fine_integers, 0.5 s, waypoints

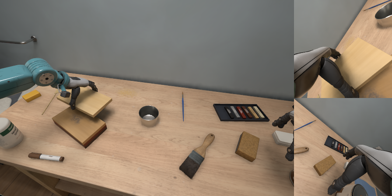R 500 -261 165, 0 0 -100, 100 0 0, 96, tips 15 -12 123, 21 106 124, 4 106 125. L 467 471 108, 2 9 -100, -99 11 -1, 96, tips 15 18 120, 21 -112 119, 4 -112 123. Base. Head 22 41. Camera 133 32 531, 70 28 -66, 37 -93 0
49978,-26092,16451,-22200,-22219,-10,9600,1505,-1204,12307,2120,10564,12425,405,10633,12533,46689,47062,10811,-20481,22842,893,9600,1528,1782,11965,2121,-11248,11947,365,-11175,12283,0,0,0,3814,7229

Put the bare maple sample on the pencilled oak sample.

49978,-26132,16429,-22209,-22221,2,9600,1500,-1198,12309,2123,10560,12426,403,10630,12534,38417,46196,9828,-19311,23937,795,9600,1355,-616,12457,2009,-9602,12399,384,-9640,12488,-14,-9,0,3806,7231
